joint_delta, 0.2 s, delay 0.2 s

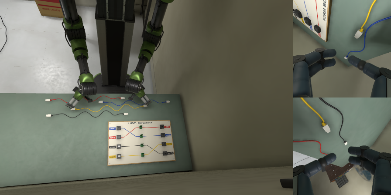R joints -14 -6 90 -20 -109 41, 409 -273 99, 30 -64 -71, 87 -12 48, 24, tips 0 -21 129, 12 20 131, -12 20 131. L joints -21 -8 93 -11 -109 54, 387 224 98, 28 61 -74, -83 -23 -51, 24, tips 0 21 130, 12 -20 131, -12 -20 131. Torso joints 800. Base. Camera 844 -7 1162, -41 19 -89, 7 98 18

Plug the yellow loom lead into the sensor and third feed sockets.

R479582328500490599500t500499500i500500500m500500500 L491576341502493581501t500500500i500500500m500500500 B500500500
